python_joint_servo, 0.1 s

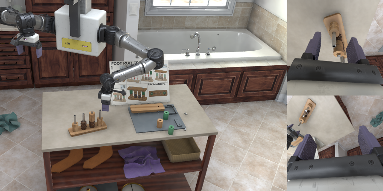R joints 115 12 -92 64 111 -103 53, 590 -49 509, 0 0 -100, 0 -100 0, 94. L joints 85 64 -102 116 80 -75 -26, 443 325 160, 1 -1 -100, 98 18 1, 58. Torso joints 384. Base. Camera 1970 786 1281, -83 -13 -54, -21 97 9
right.servo_j([2.002, 0.215, -1.609, 1.112, 1.930, -1.802, 0.932])
right.gripper.move(0.094)
left.servo_j([1.481, 1.124, -1.786, 2.026, 1.397, -1.312, -0.459])
left.gripper.move(0.058)
torso.move(0.384)
base.move(0.000, 0.000, 0.000)

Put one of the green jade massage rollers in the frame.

left.servo_j([1.451, 1.291, -1.792, 2.062, 1.376, -1.283, -0.585])
